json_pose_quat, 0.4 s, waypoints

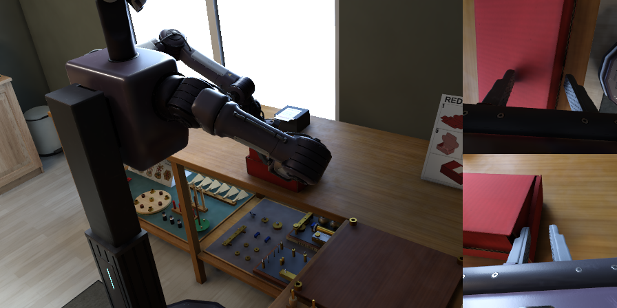R 514 -222 872, 78 15 -61, 19 -98 0, 26. L 516 -77 890, 28 -16 -95, -96 -3 -28, 69. Base. Camera -564 -1009 1723, 60 63 -49, 67 -73 -12
{"right": {"position": [0.514, -0.222, 0.872], "rotation": [0.043, -0.894, -0.084, -0.438], "gripper": 0.026}, "left": {"position": [0.516, -0.077, 0.890], "rotation": [0.041, -0.701, 0.694, -0.158], "gripper": 0.069}, "base": [0.000, 0.000, 0.000]}

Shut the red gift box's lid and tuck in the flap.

{"right": {"position": [0.513, -0.221, 0.869], "rotation": [0.042, -0.895, -0.086, -0.436]}, "left": {"position": [0.514, -0.078, 0.871], "rotation": [-0.028, -0.702, 0.708, -0.067], "gripper": 0.068}}
